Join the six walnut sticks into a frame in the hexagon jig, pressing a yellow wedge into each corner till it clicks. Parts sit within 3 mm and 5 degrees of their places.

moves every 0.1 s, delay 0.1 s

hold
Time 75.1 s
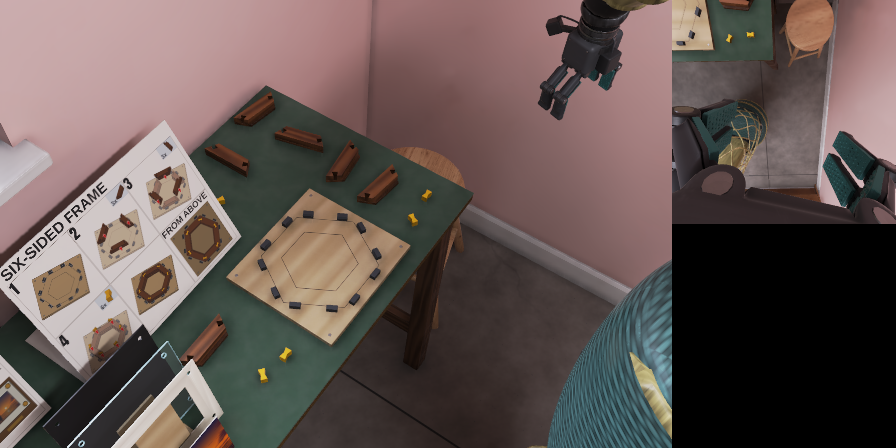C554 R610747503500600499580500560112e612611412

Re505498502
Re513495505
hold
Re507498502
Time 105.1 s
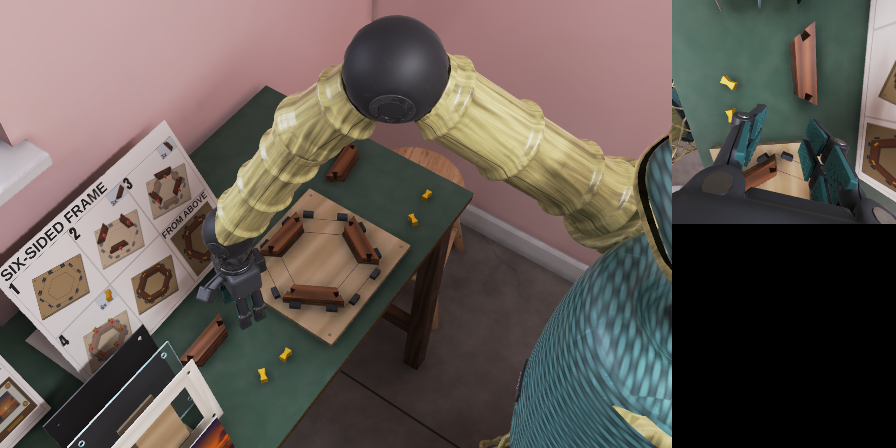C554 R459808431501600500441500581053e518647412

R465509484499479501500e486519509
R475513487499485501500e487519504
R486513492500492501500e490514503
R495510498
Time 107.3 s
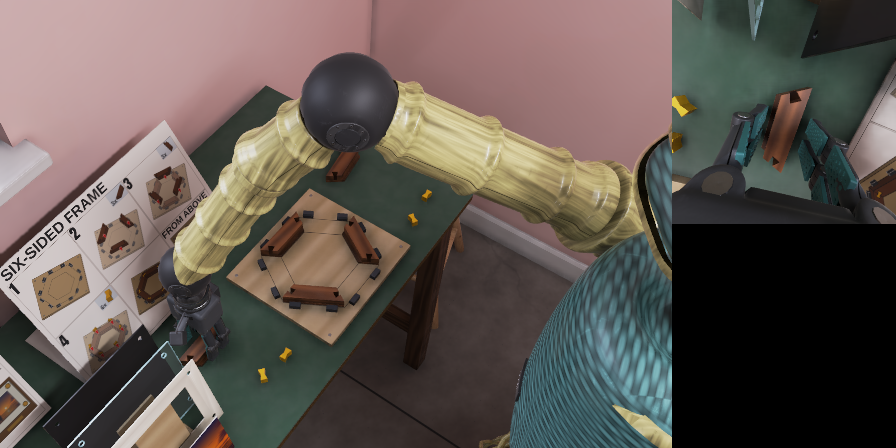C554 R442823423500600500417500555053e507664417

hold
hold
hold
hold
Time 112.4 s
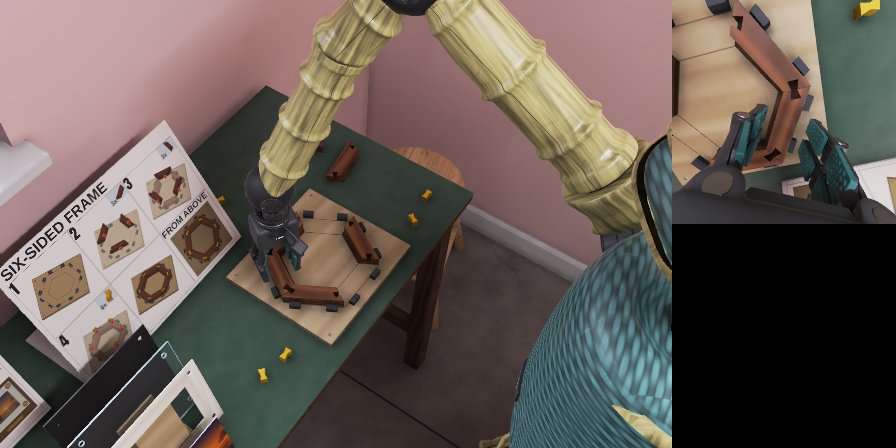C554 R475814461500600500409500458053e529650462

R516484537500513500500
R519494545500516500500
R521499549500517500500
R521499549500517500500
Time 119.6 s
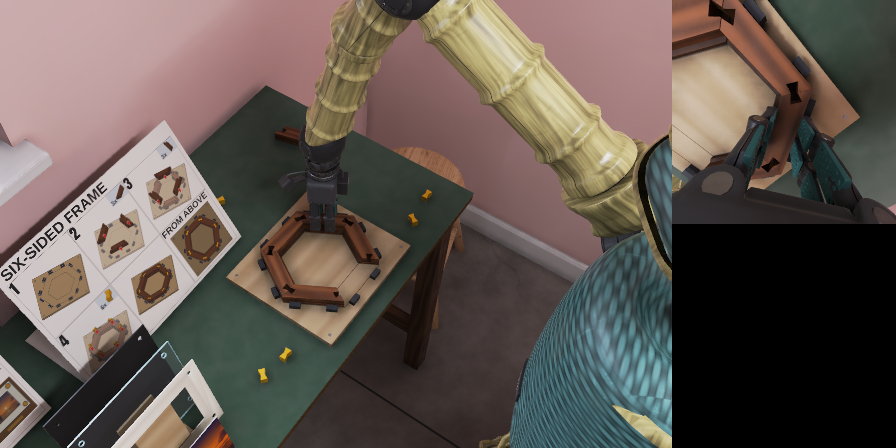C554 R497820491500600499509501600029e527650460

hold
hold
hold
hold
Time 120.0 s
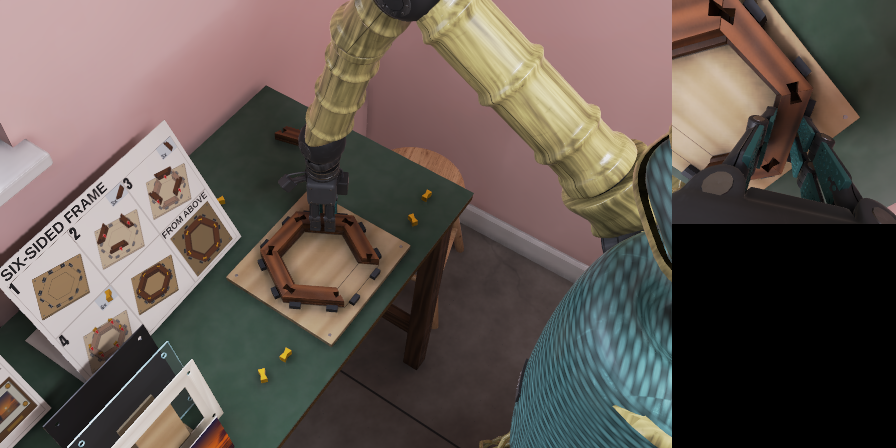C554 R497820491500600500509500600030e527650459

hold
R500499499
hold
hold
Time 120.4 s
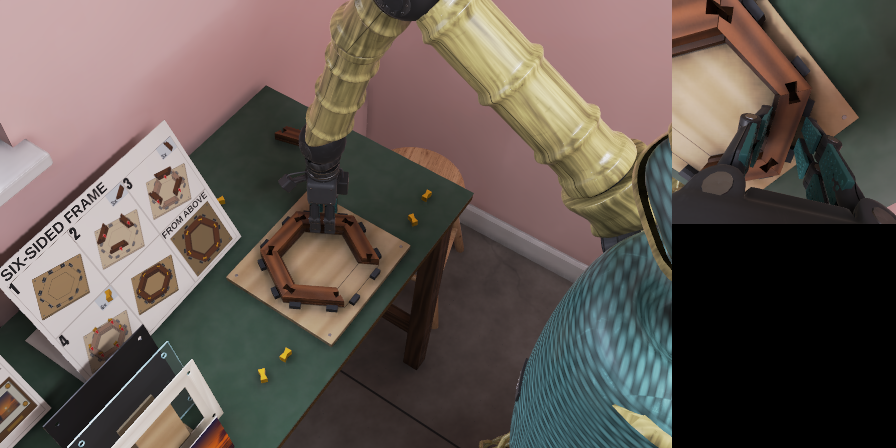C554 R497820491500600500509500600042e527650460

hold
R500489499500500500511e504492493
R500477502500501500500e508484488
R497472515500502500500e510484492
R493475530500504500500e509491501
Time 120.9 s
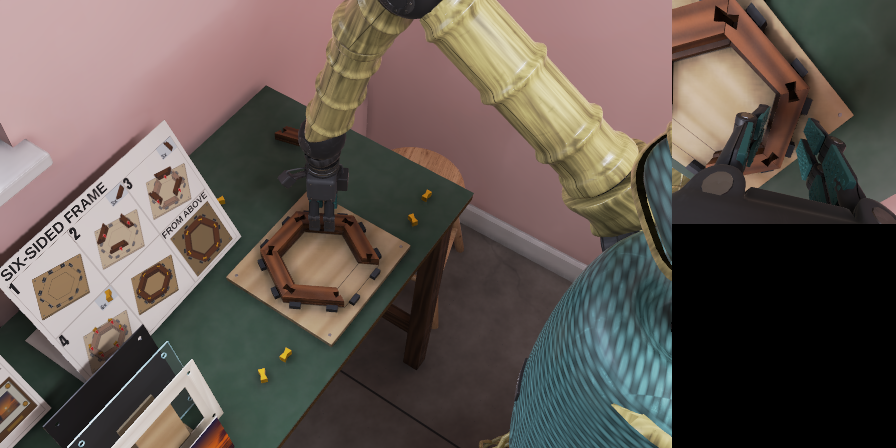C554 R497815492500600500509500600053e529647457

R490485544500506500500e505501511
R488494552500506500500e499511519
R488499554500506500500e496517522
R488499554500507500500
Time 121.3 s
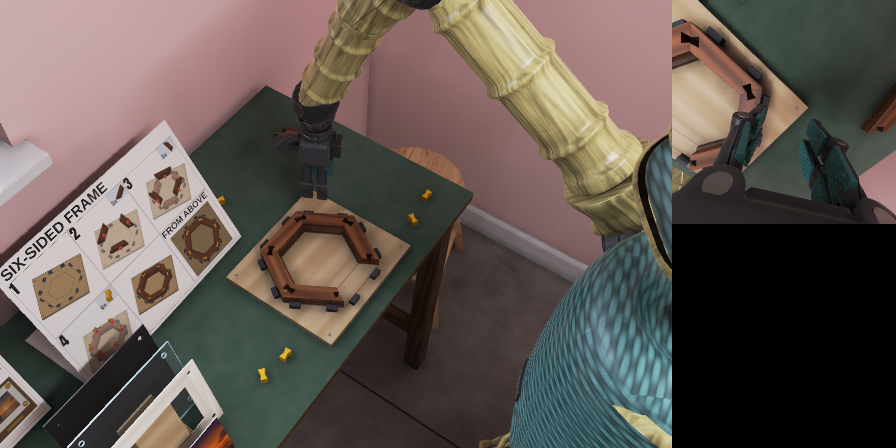C554 R494808509500600500516500599053e531646461

R488500553501507500500
R488500553501507500500
R488501552501507501500
R489503551501507501500
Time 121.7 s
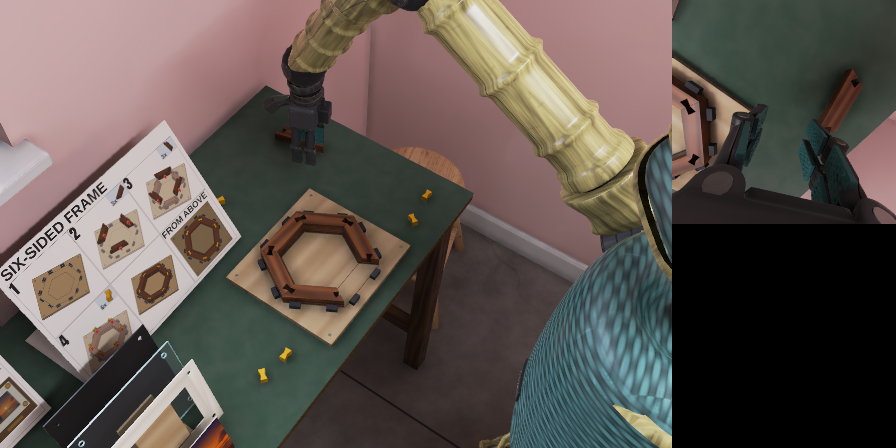C554 R488808532501600500527500596053e529655471

R491508543500506500500
R492513532500504500500
R495514518
R499511506e495511503
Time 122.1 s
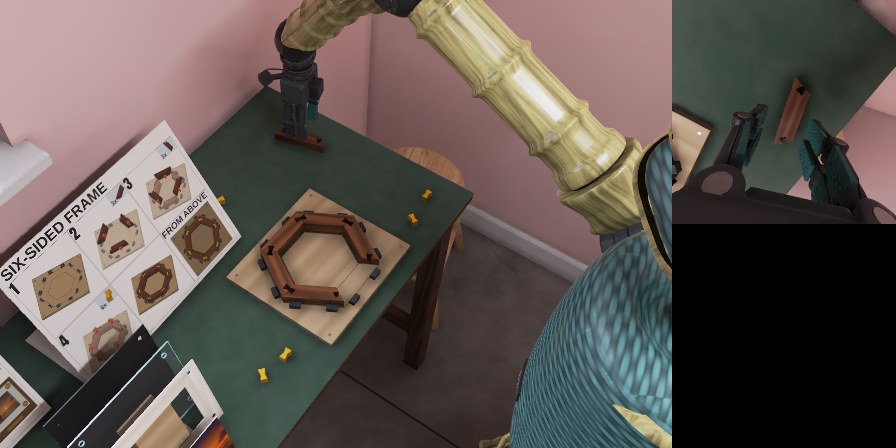C554 R484812551501600499535501594053e528666481

R501505500e496504499
R500501498e499500499
hold
hold
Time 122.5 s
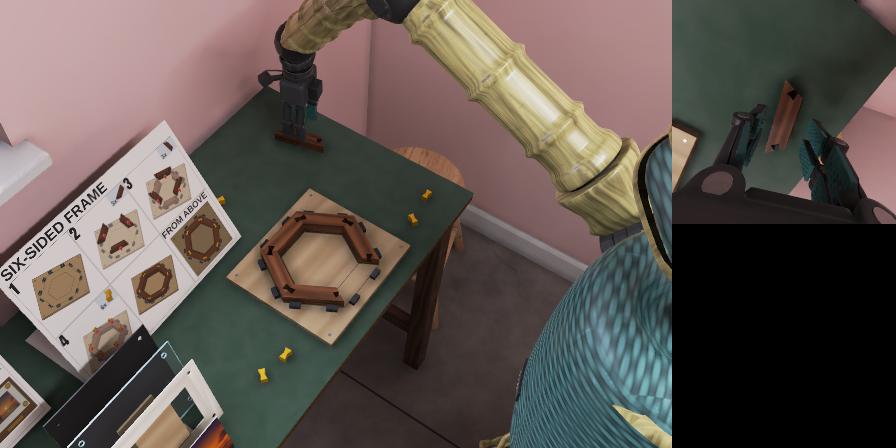C554 R484815553500600500535500594053e527669482

hold
hold
R500507500
R500516500
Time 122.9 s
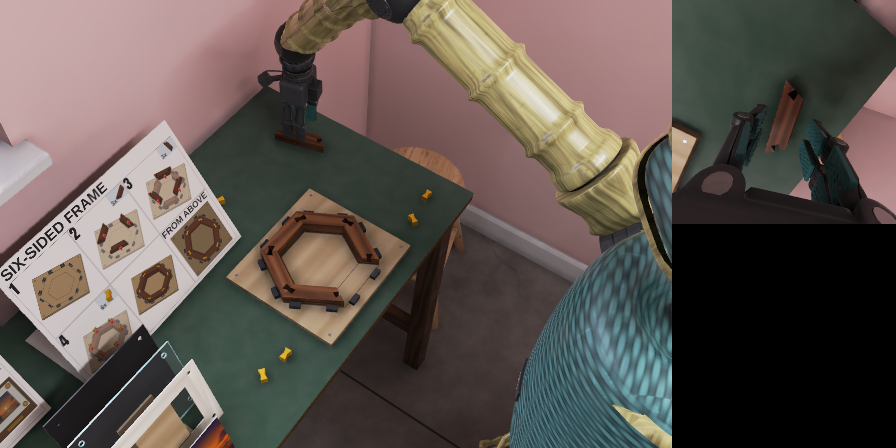C554 R484815553500600500535500594053e527669482

R501519500500501500500
R500516500
R500509500
R500503499
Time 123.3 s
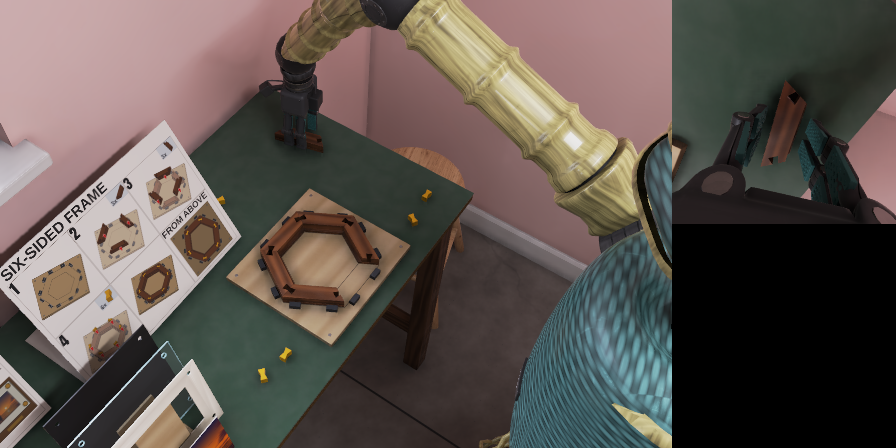C554 R484823553500600499536500593053e525674484

hold
hold
R500499500500500500463
hold
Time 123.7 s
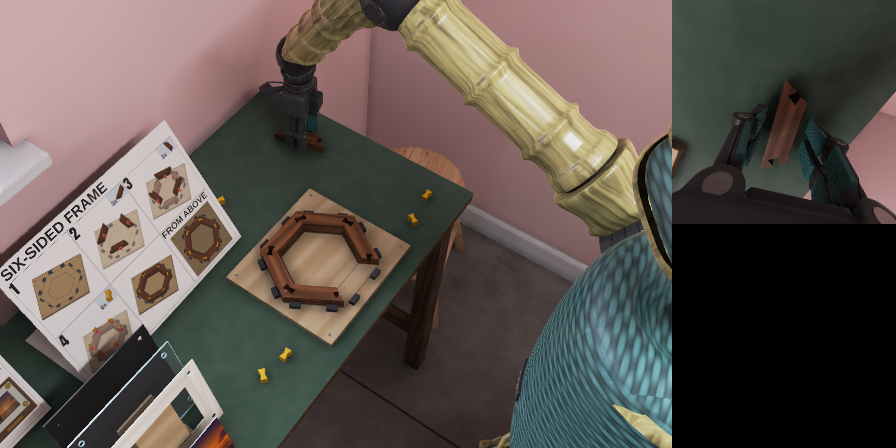C554 R484823553500600500536500593053e525675485

hold
hold
hold
hold
R500488499
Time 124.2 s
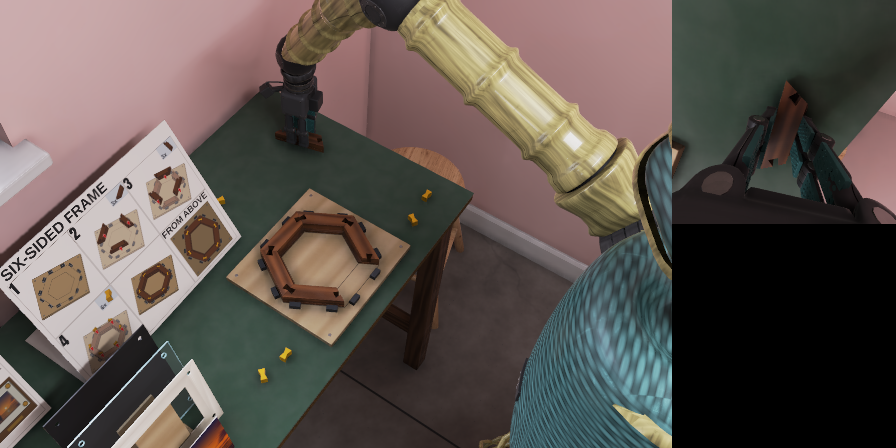C554 R484823553500600500536500593029e525675485

R500476497500499500500
R504466487500495500500
R509466473500490500500
R513475460501485500500
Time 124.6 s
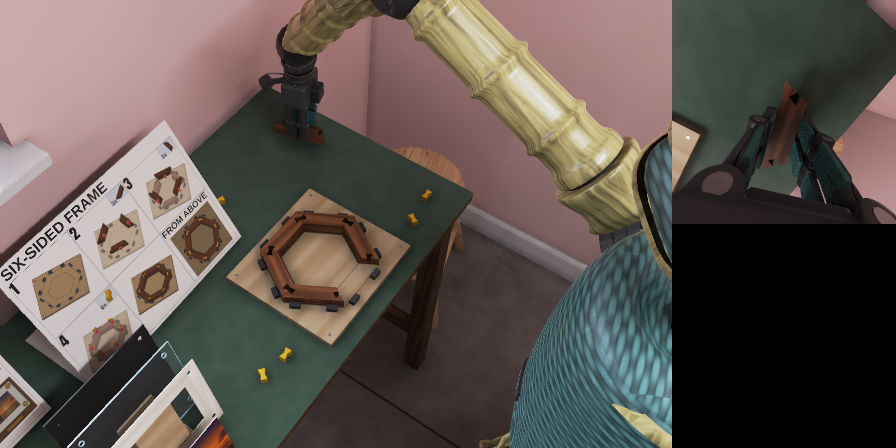C554 R485813549500600500531500595029e528667482

R516488450500481499500e510468479
R516497446500479499500e510473481
R516499446499479499500e511476485
R517500445499479499500e511478486
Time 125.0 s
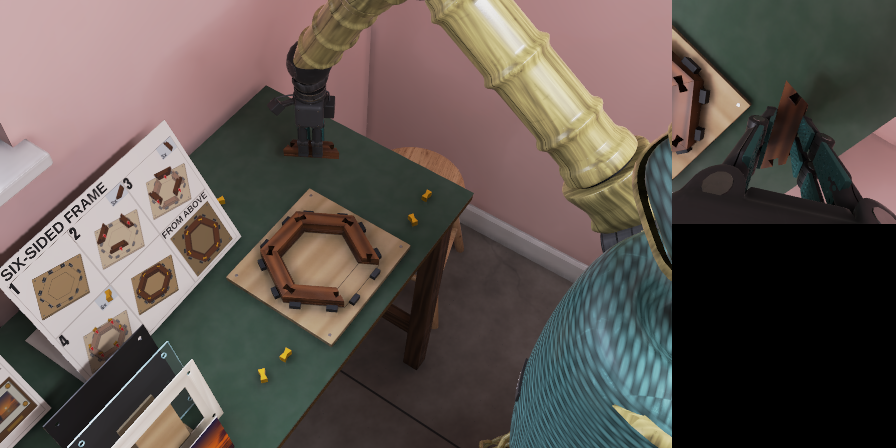C554 R491808528500600501503499600029e533653474

R518499446500478500500e511479486
R517500446500479500500
R516500445499479499500
R517500445499479499500
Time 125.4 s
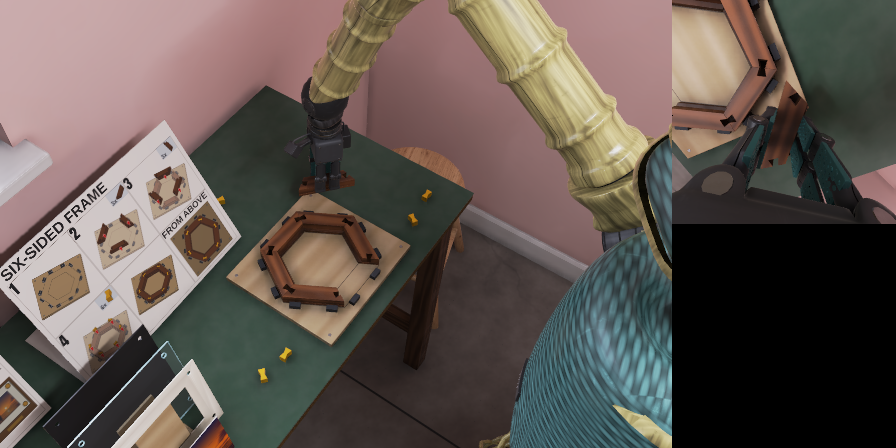C554 R499808505500600501472499596029e537644467

R517500446499479500500
R517499447500479500500
R517499446500479499500
R516500446499479499500
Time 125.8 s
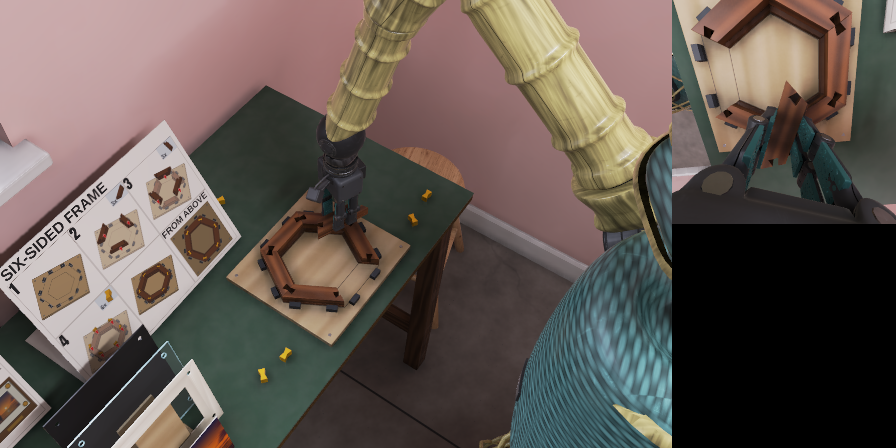C554 R506808482500600501443499582029e540637459

R516502447499480500500
R515505454499482500500
R512507462500485500500
R507509476500491500500
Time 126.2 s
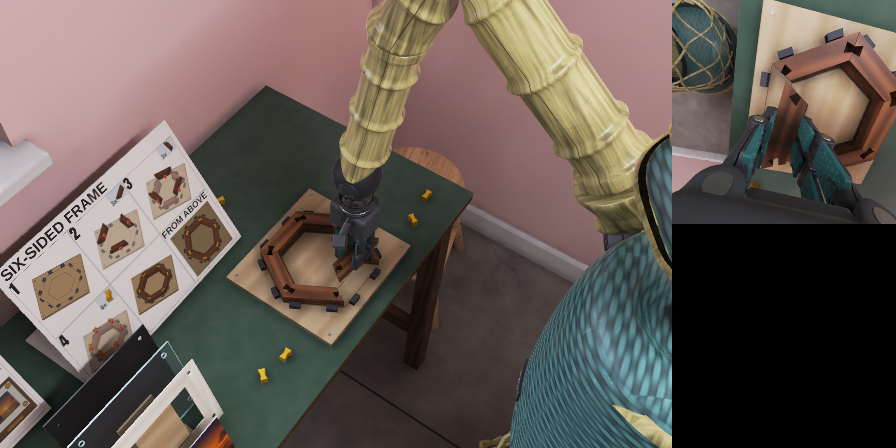C554 R513809460500600501422499562029e538634450

R503510489499496500500
hold
R500502501
hold
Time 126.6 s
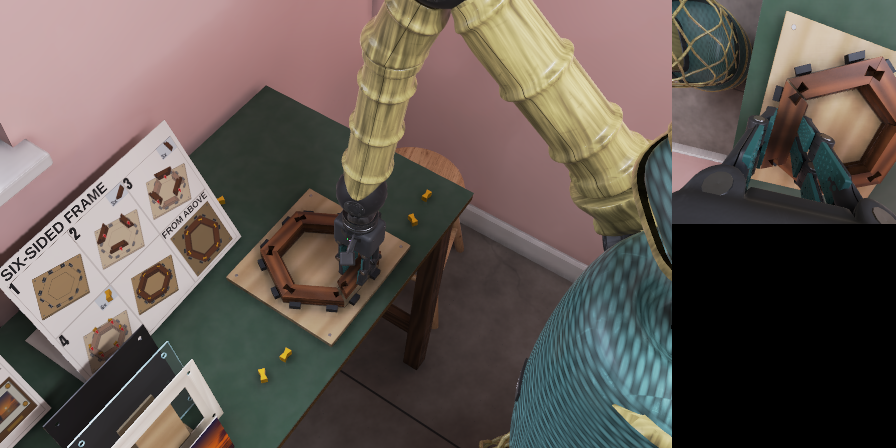C554 R514812456500600500418500558029e535636448

hold
hold
hold
hold
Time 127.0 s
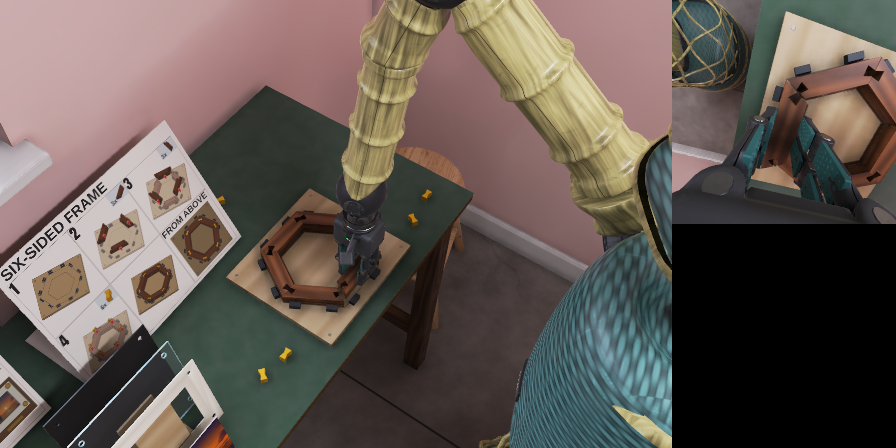C554 R514812456500600500418500558029e535636448

hold
R500502499
R500506498
R500509499
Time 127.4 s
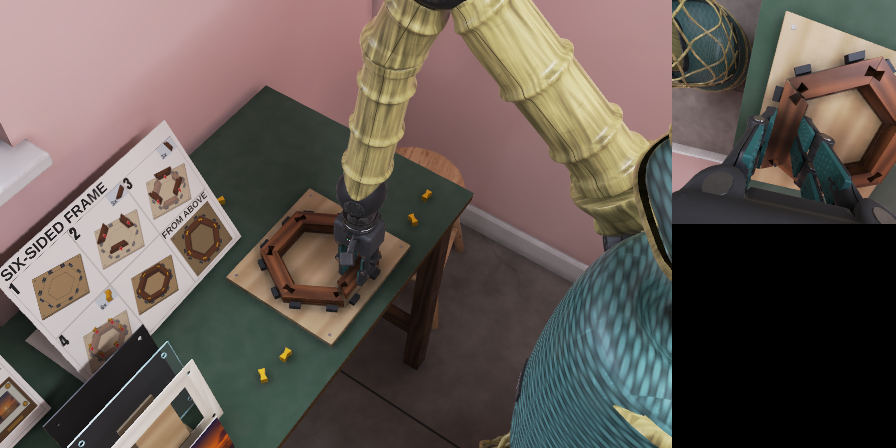C554 R514813456500600500418500558029e535637448

R500510500
R500511500
R499510500
R498508501
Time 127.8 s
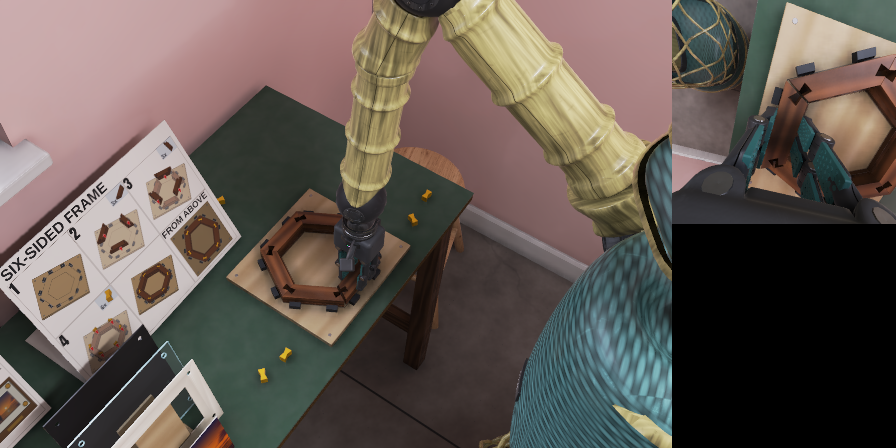C554 R514818456500600500418500558029e531640450

R499506500
R500503500
R500501500
hold
hold
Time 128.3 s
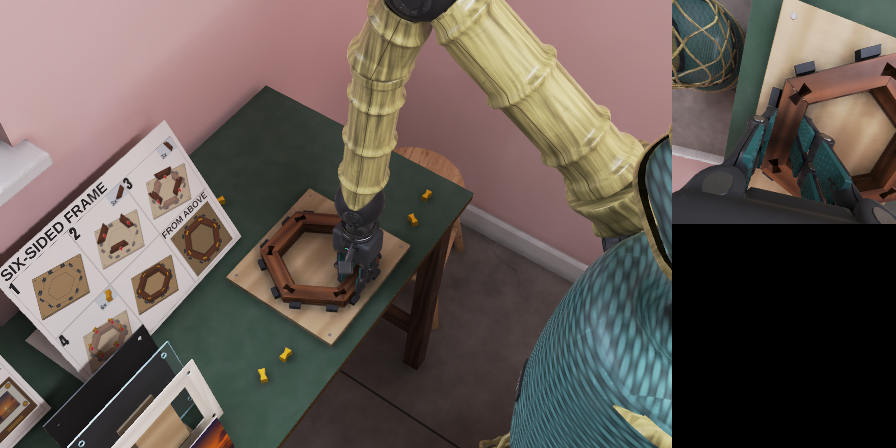C554 R513819456500600500418500558029e529643450

R500501500500500500512
hold
hold
hold
hold
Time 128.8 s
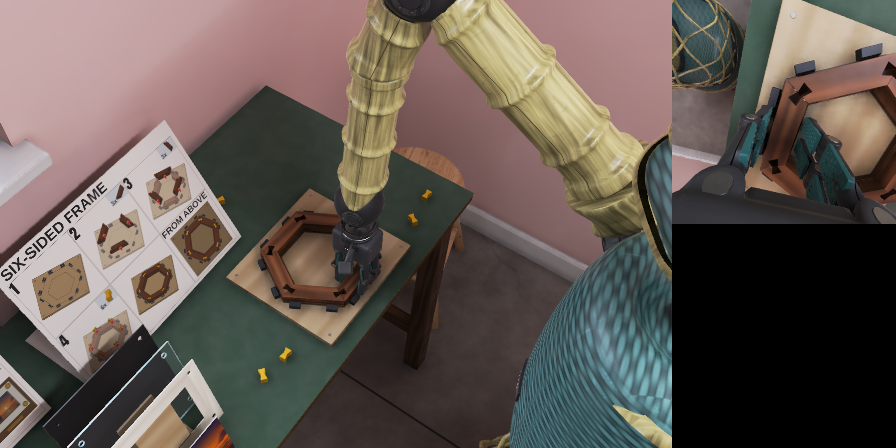C554 R513820456500600500418500558042e529643450

hold
R500490500500500500491
R499480498
R493474490
R485474480
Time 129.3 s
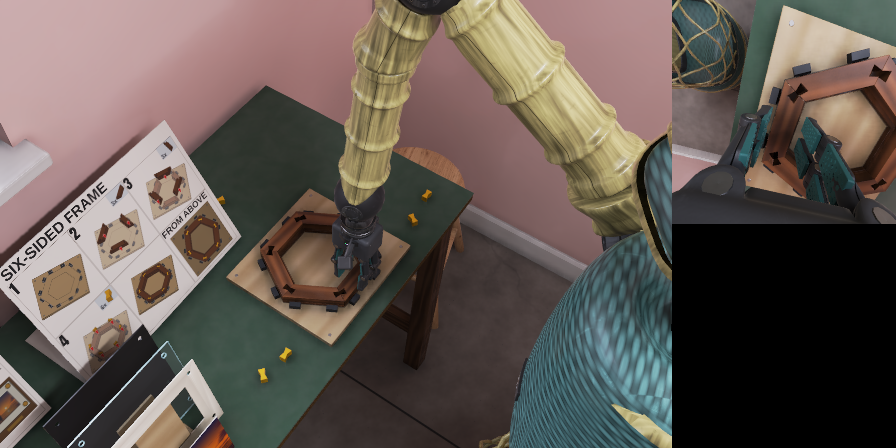C554 R513814455500600500418500558042e532639449

R475482471
R469492464500499500500e491498463
R467498462500498500500
R466500461
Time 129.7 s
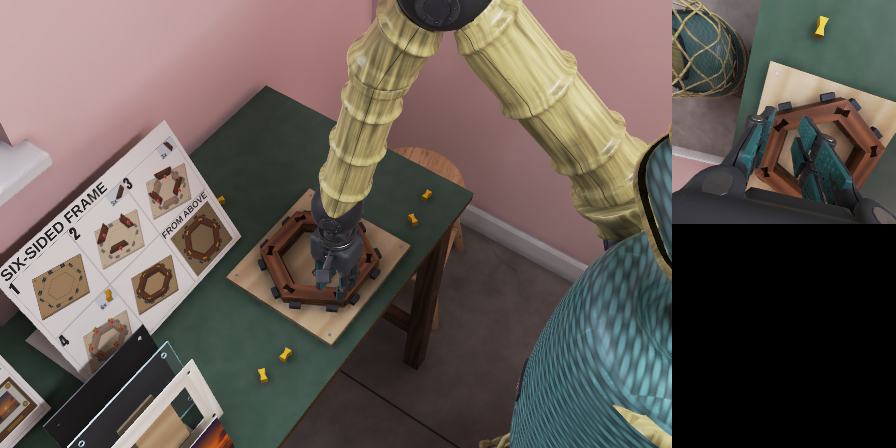C554 R502808443500600500418500557033e533634435

R467500461499499500500
R468501461499499500500
R470505464
R473510467500499501500
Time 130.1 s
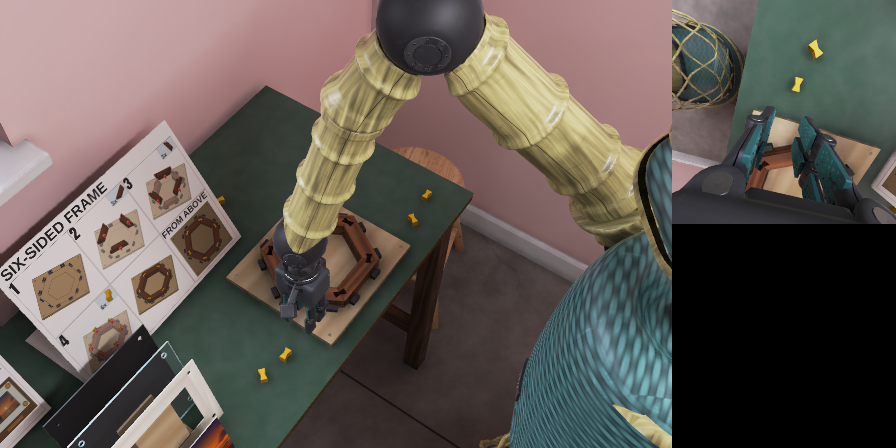C554 R487808426500600500417500556033e528637420

R480515477
R488518486499499500500
R495516494
R498510499
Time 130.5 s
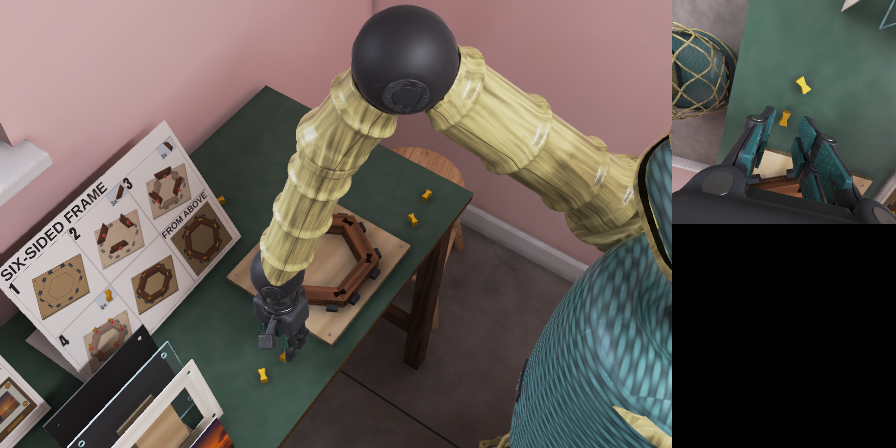C554 R480815417501600500416501554033e521643413

R500505500
hold
hold
hold
hold
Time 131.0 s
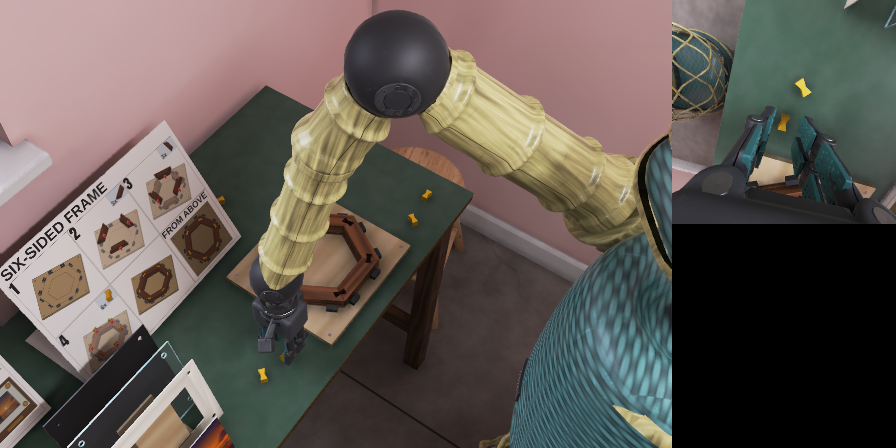C554 R480817417500600500416500554033e519646413

hold
R500507500500498500500
R500514500500496500500
R500516500
R500513500
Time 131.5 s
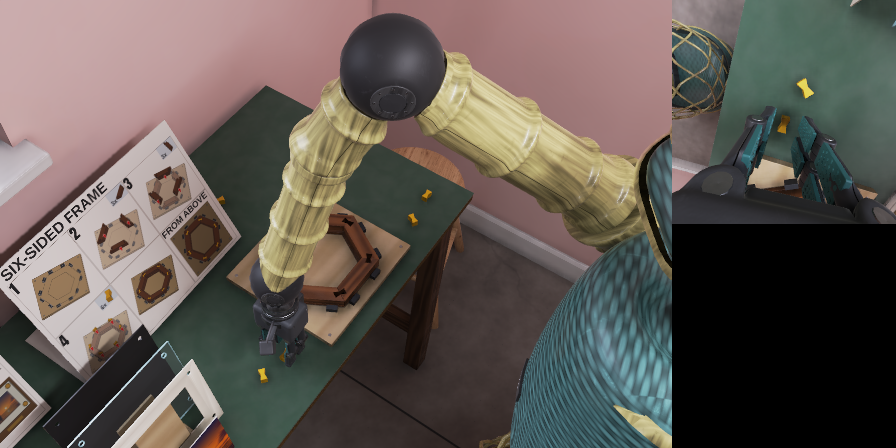C554 R480820417500600500415500552033e517648414

R501508500
hold
hold
R499500499500499501468
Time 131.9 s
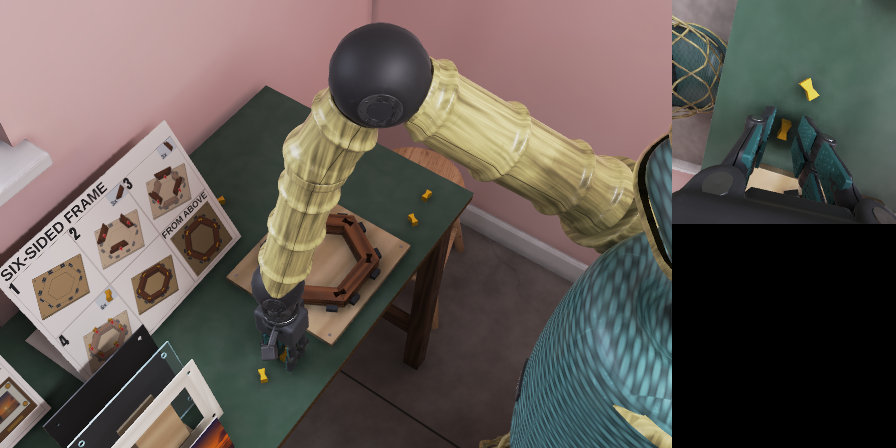C554 R480824417500600500414501551033e515651415

hold
R500500500500500500500
hold
hold
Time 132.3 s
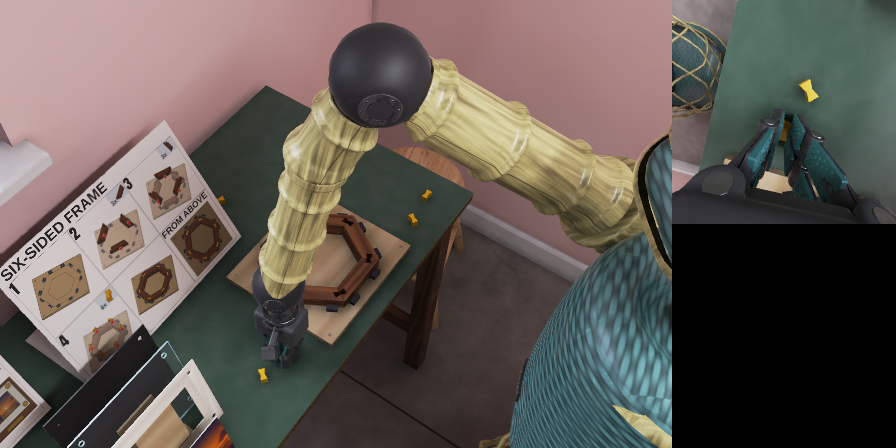C554 R480824417500600500414500551012e515651415

hold
R500488500
R502476501500501500500
R509466509500505500500e524472498
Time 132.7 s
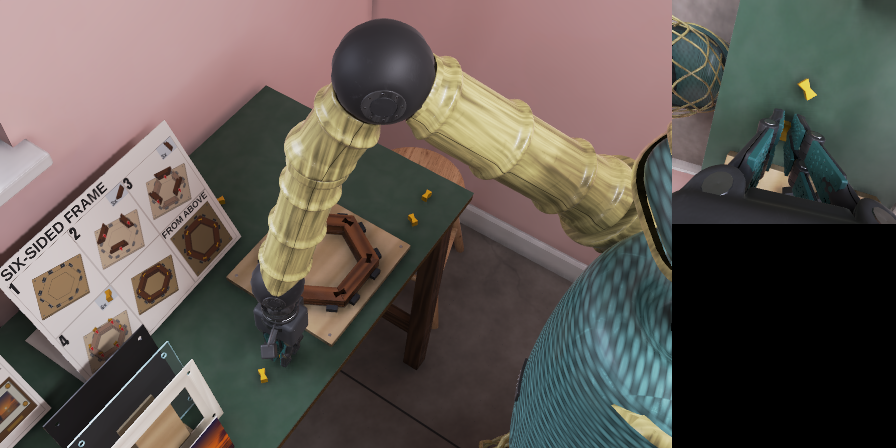C554 R479821417500600500414500551012e516650415

R517464519500511500500e528470503
R525474530500518500500e524475515
R533488539500523499500e517484522
R536497543500525499500e511491527
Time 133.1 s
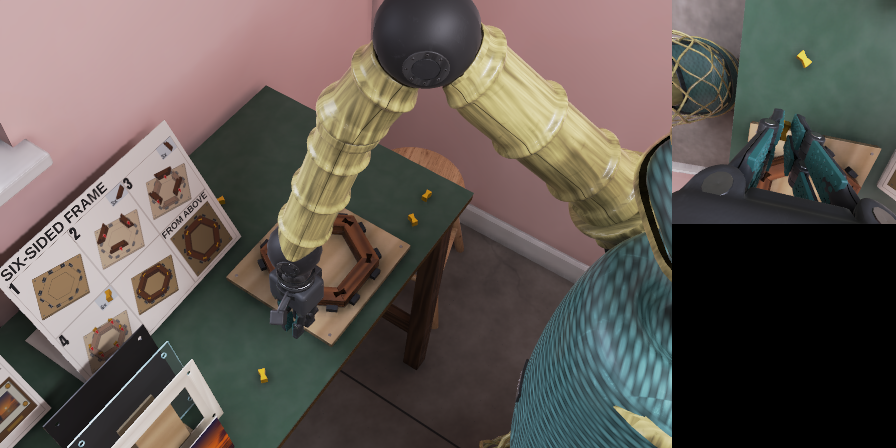C554 R488808427499600500426499567012e527638417

R536501542500524499500e508495528
R532506537500521499500
R526511529501517499500
R515512518501511500500
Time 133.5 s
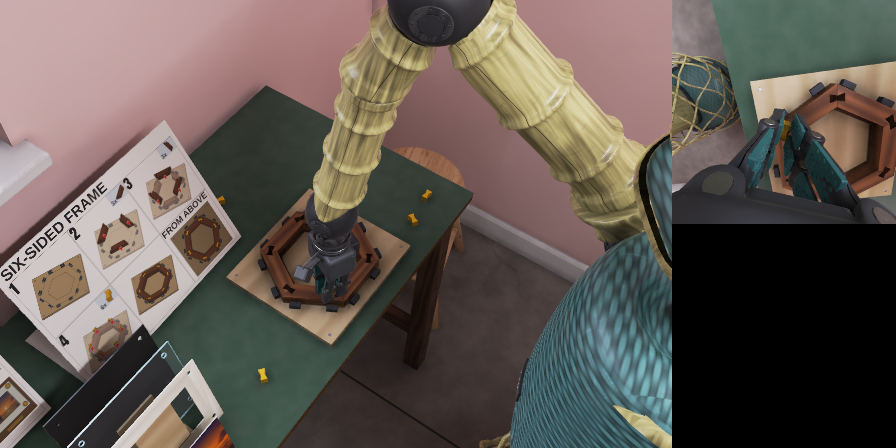C554 R503810444500600499452501588012e531635431

R506511507
R501506501
hold
hold
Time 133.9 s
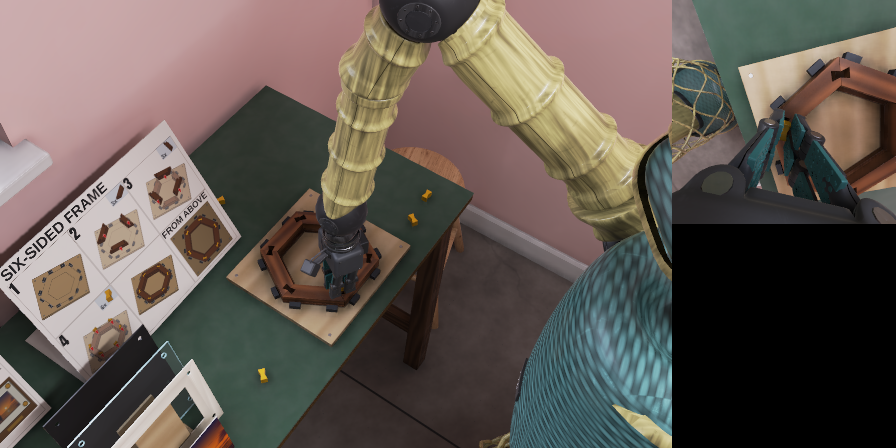C554 R505813447500600500458500591012e529638435

hold
hold
R500504500500501500500
R500508500
R500507500
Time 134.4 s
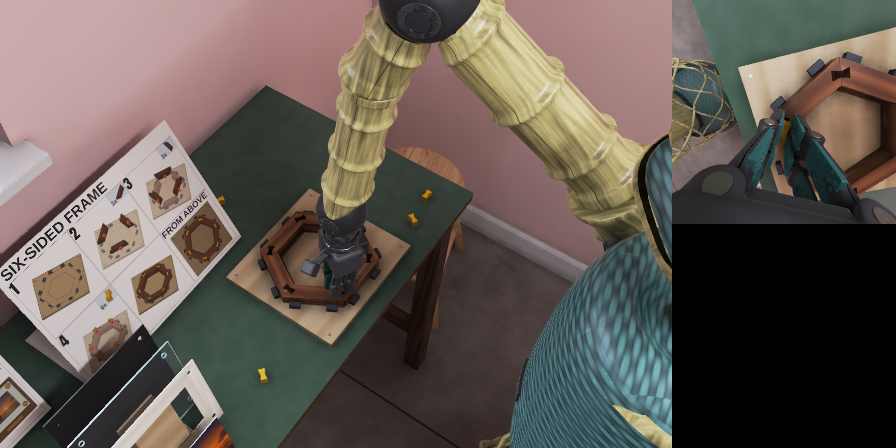C554 R505814447500600500458500591012e529638435

R499503500
R500501499
R500501498
R500501499
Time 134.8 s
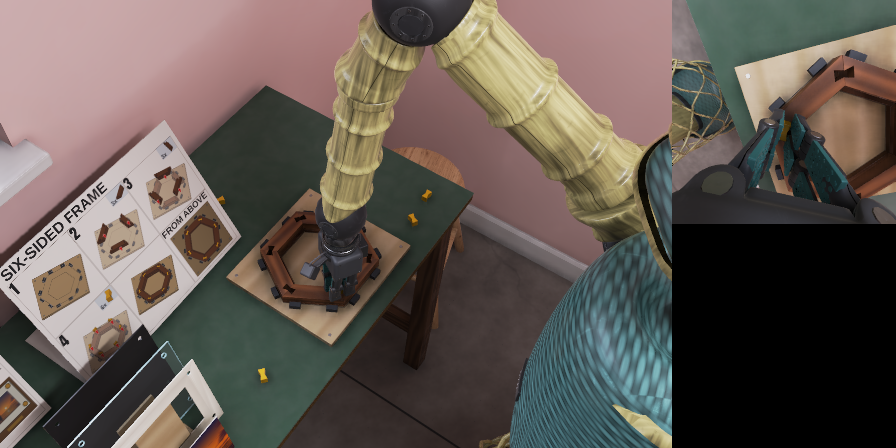C554 R505816447500600500459500591012e527640436

R501501500
R501503500
R500504500
hold
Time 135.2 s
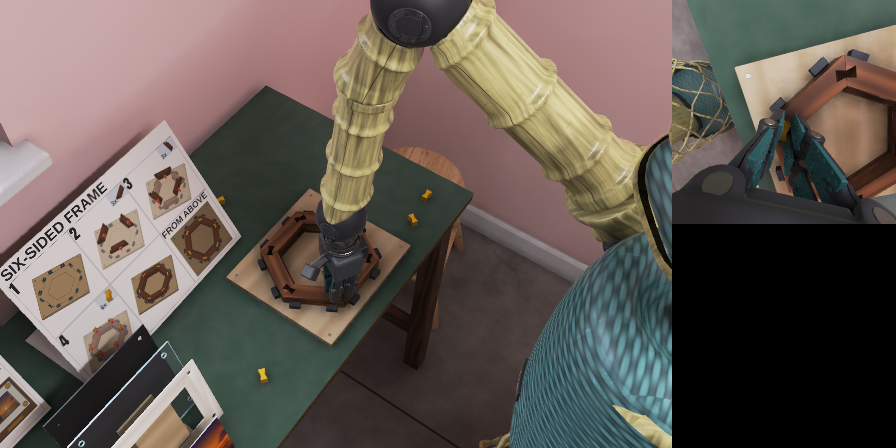C554 R505817447500600500459500591012e526641437

hold
hold
R500500500500500500510
R500500500500500500509
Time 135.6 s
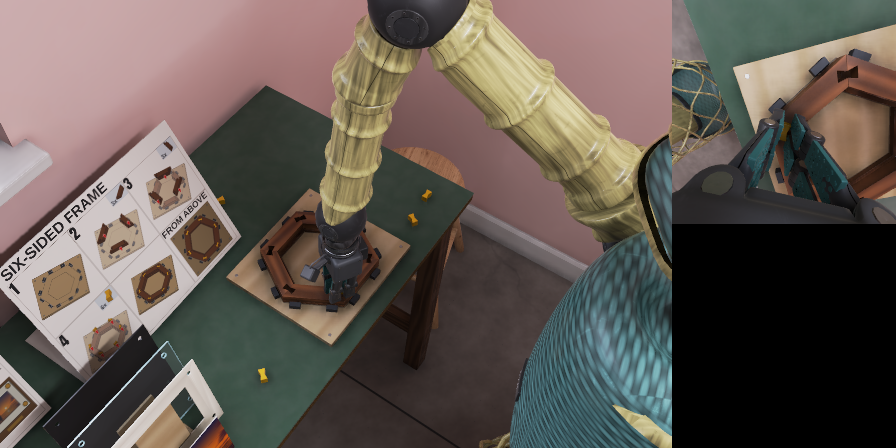C554 R505817447500600500459500591012e526641437

hold
hold
R500499499
R500495500
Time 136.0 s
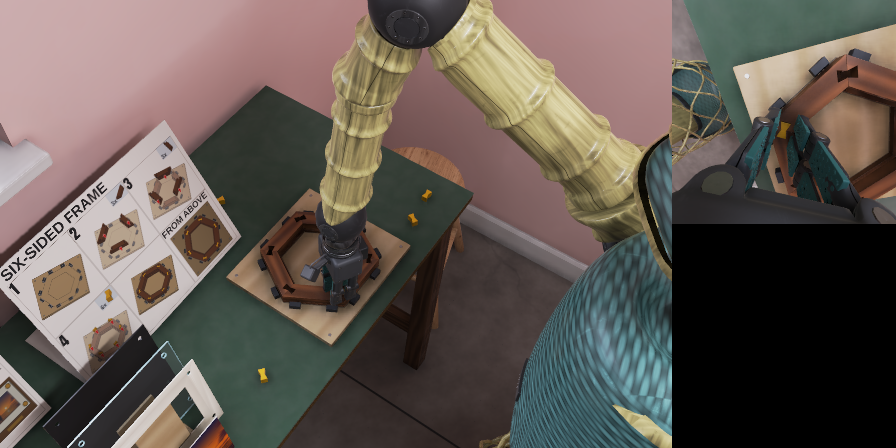C554 R505817447500600500459500591021e526641437

R501491500
R501493500
R500497500
hold
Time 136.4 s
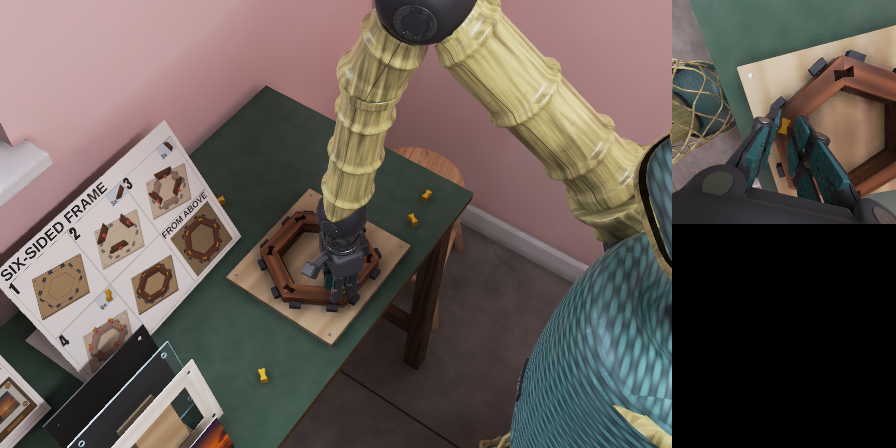C554 R506815447500600500459500591021e528639436

R499500500500500500479
hold
hold
hold
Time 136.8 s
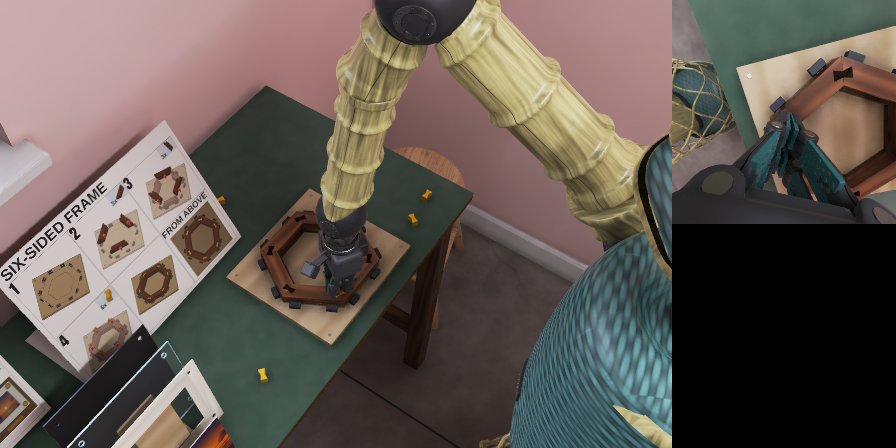C554 R505815447500600500459500591000e528639436

hold
R500505500
R500510500
R500512500
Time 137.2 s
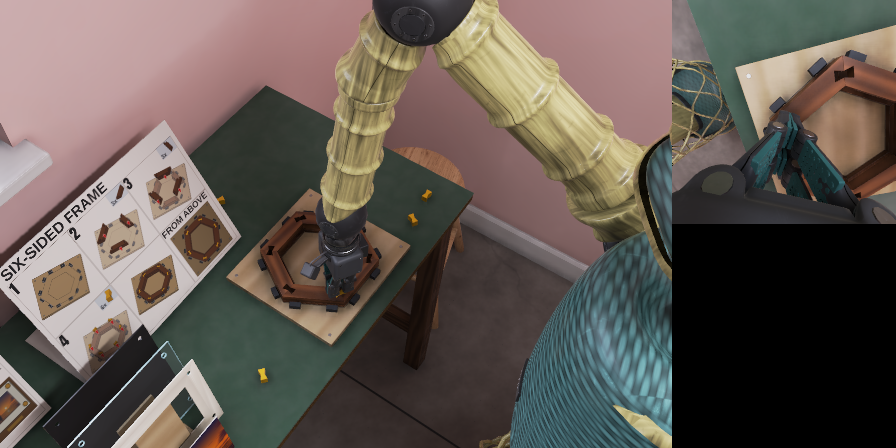C554 R505816447500600500459500591000e527640436

R501510499
R501510499
R501513499
hold
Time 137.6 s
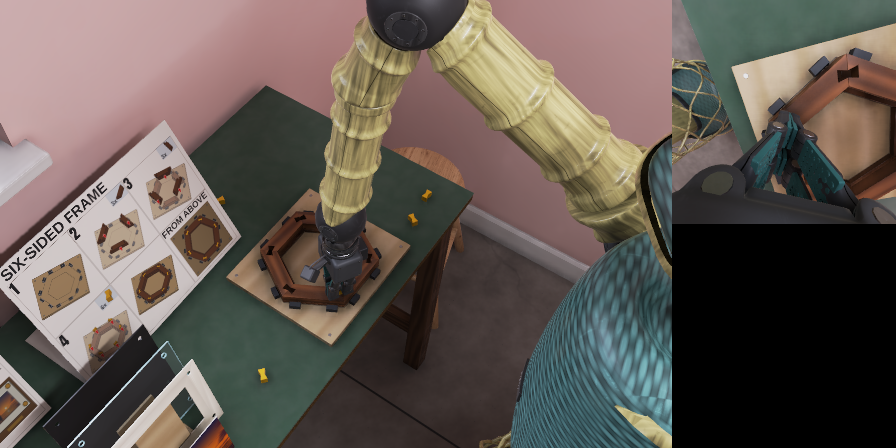C554 R505818447500600501459500591000e525642437

hold
hold
hold
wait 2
Re494510512
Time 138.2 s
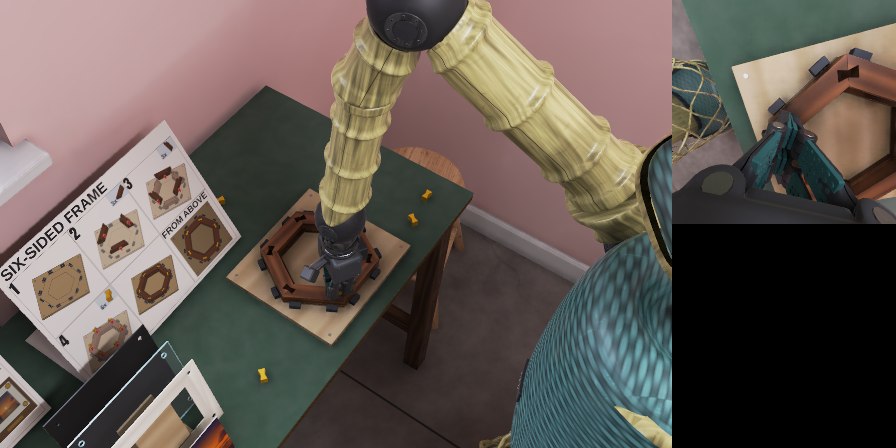C554 R505818447500600500459500591000e525642437

hold
Re495510513
hold
Re494510511
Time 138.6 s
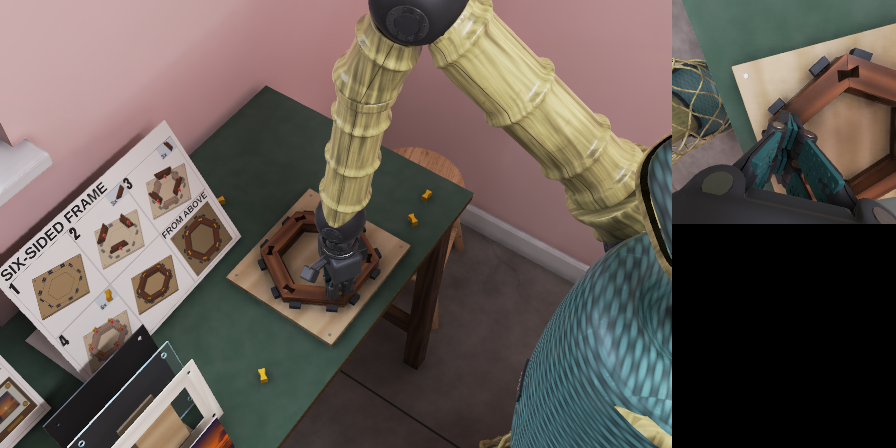C554 R505818447500600500459500591000e526642439

hold
Re494510510
hold
Re493511508
